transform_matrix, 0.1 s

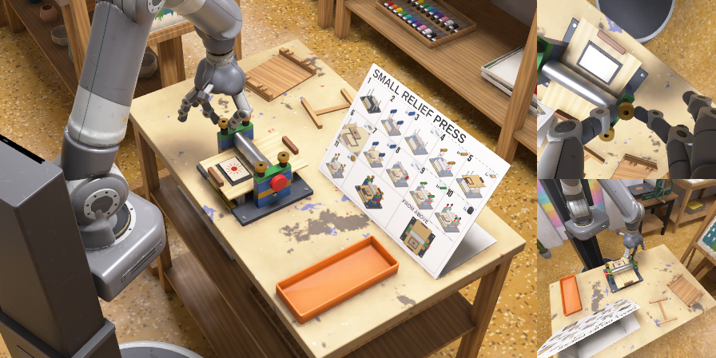R 501 39 154, 1 1 -100, -17 99 1, 22, tips 0 -25 175, 30 95 176, 0 21 177, -30 95 176. Base. Camera -530 -834 1305, 57 41 -71, 58 -81 0
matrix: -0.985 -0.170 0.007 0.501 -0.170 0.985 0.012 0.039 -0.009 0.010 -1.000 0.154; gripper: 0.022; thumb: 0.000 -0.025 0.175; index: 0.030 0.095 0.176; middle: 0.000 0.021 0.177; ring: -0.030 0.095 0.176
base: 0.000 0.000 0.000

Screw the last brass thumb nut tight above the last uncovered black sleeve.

matrix: -0.963 0.271 0.008 0.501 0.271 0.962 0.015 0.039 -0.004 0.017 -1.000 0.153; gripper: 0.007; thumb: 0.000 -0.017 0.173; index: 0.030 0.094 0.176; middle: 0.000 0.008 0.173; ring: -0.030 0.094 0.176
